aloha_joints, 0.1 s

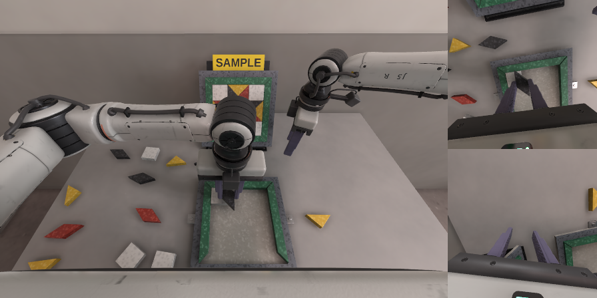R joints 100 40 -112 92 -83 74 -18, 500 -220 55, 0 0 -100, -93 38 0, 56. L joints 76 11 -84 111 78 -98 97, 327 -12 63, 1 1 -100, -2 -100 -1, 32. Torso joints 335. Base. Head 0 53. Camera 145 -1 496, 61 0 -79, 0 -100 0
[1.327, 0.197, -1.472, 1.940, 1.360, -1.716, 1.699, 0.25, 1.746, 0.700, -1.963, 1.610, -1.445, 1.289, -0.321, 0.43, 0.335, 0.000, 0.000, 0.000, -0.001, 0.918]

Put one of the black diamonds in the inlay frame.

[1.319, 0.146, -1.476, 1.896, 1.350, -1.710, 1.717, 0.18, 1.746, 0.701, -1.963, 1.610, -1.445, 1.289, -0.321, 0.43, 0.335, 0.000, 0.000, 0.000, -0.002, 0.916]
